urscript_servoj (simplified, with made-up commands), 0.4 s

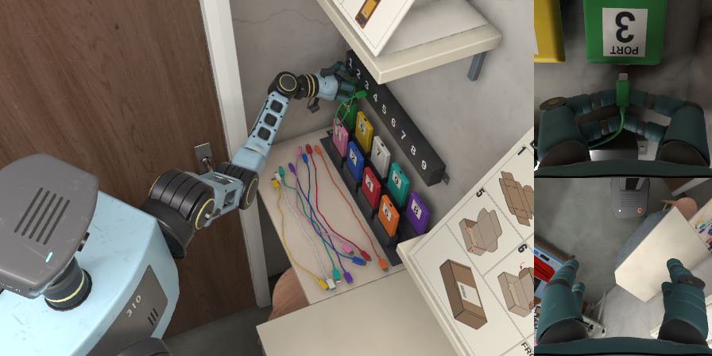R joints 150 29 -103 96 144 -103 -23, 330 -82 565, 0 0 -100, 0 100 0, 112, tips 19 -66 131, 19 66 131, -19 66 131, -19 -66 131. L joints -7 37 99 63 64 -53 -154, 144 887 245, 63 73 -26, -76 65 -1, 6, tips 19 11 107, 19 -11 108, -19 -4 106, -19 5 106. Torso joints 850. Base. Camera 502 -124 1240, -34 50 -80, 87 49 -6
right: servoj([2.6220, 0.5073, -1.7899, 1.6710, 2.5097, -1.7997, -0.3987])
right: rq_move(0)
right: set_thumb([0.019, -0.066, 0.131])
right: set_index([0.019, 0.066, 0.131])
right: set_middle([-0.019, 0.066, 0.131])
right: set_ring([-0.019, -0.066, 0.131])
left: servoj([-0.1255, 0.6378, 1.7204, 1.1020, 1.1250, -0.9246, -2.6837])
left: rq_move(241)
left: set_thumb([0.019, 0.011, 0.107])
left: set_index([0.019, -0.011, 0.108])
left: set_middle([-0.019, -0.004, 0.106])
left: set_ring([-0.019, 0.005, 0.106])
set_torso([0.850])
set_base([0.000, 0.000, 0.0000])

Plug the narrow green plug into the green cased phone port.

left: servoj([-0.1215, 0.6389, 1.7184, 1.0876, 1.1285, -0.9174, -2.6966])
left: rq_move(255)
left: set_thumb([0.019, -0.001, 0.098])
left: set_index([0.019, 0.007, 0.092])
left: set_middle([-0.019, 0.010, 0.092])
left: set_ring([-0.019, -0.010, 0.092])
set_base([0.000, 0.000, -0.0003])
